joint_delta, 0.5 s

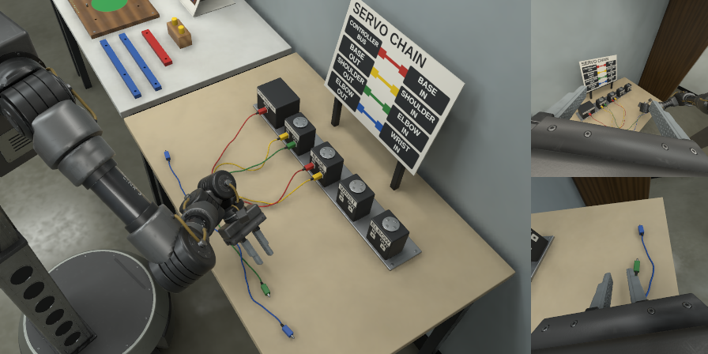R joints 2 58 -50 107 33 -104 -73, 320 -573 76, -2 -76 -65, -100 3 0, 26. L joints 109 44 -60 143 -51 -9 -43, 400 38 653, 41 -87 -29, -91 -41 -5, 110. Torso joints 896. Camera -145 -1010 1199, 46 42 -78, 68 -73 0

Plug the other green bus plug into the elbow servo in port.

R453453583412564474474500 L500500500500500500501500
